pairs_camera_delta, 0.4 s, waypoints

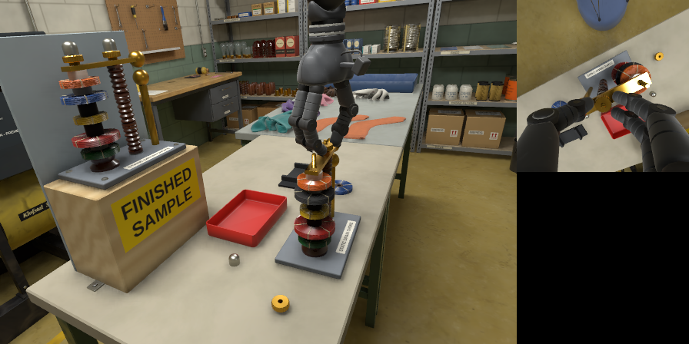R 131 -62 614, 8 91 41, -84 28 -46, 29, tips 0 -27 176, 15 25 178, -15 25 178. Base. Camera 1306, -8 -91 -41

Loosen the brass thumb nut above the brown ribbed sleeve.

position x=+0 y=+0 z=-1 rotation rx=+3.3 ry=+39.8 rz=+18.0 grip=+1 thumb thumb_x=+0 thumb_y=+1 thumb_z=-1 index index_x=+0 index_y=+0 index_z=+0 middle middle_x=+0 middle_y=+0 middle_z=+0 | base forward=+0 left=+0 turn_left=+0.0
